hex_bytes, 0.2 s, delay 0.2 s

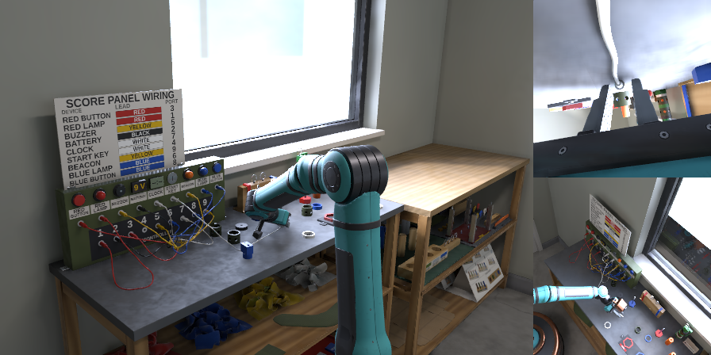R 65 642 1603, 39 58 72, -88 0 48, 25. Camera 1508, 0 28 96, 100 -1 0

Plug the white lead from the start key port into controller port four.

800800800800800800FF3
